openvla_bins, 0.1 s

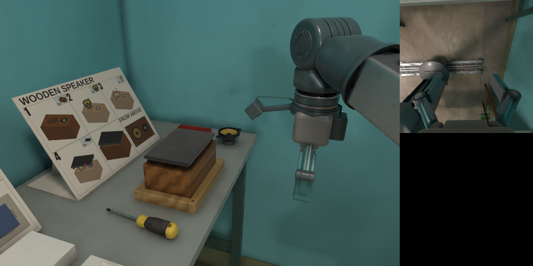R 176 84 502, 1 92 40, 37 -38 85, 96. Base. Camera 466, -1 -92 -40

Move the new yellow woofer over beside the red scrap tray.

128 128 128 128 128 128 255 128 111 128
